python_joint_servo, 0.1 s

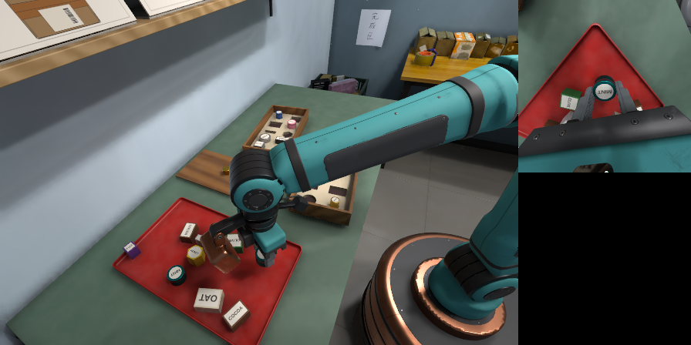R joints -18 4 102 0 74 -24, 663 195 73, 0 0 -100, -67 74 0, 38. Base. Camera 574 490 584, 20 -72 -66, -98 -20 -7
arm.servo_j([-0.313, 0.077, 1.777, -0.003, 1.285, -0.424])
arm.gripper.move(0.038)
base.move(0.000, 0.000, 0.000)

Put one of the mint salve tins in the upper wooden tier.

arm.servo_j([-0.277, 0.034, 1.757, -0.004, 1.350, -0.452])
arm.gripper.move(0.028)
